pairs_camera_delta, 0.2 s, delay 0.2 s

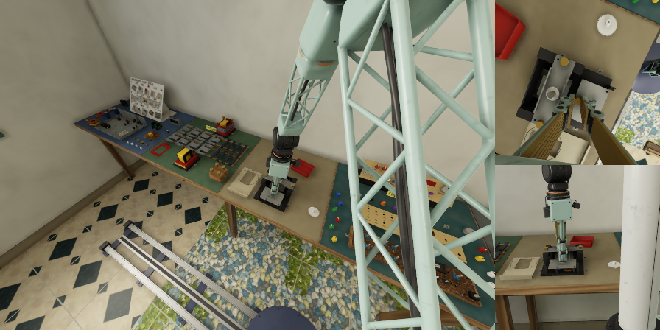R 144 126 881, 0 69 72, -24 70 -67, 16. Camera 782, 0 -70 -72

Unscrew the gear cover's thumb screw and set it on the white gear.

position x=+1 y=-1 z=+0 rotation rx=-0.2 ry=-25.7 rz=-27.5 grip=-7
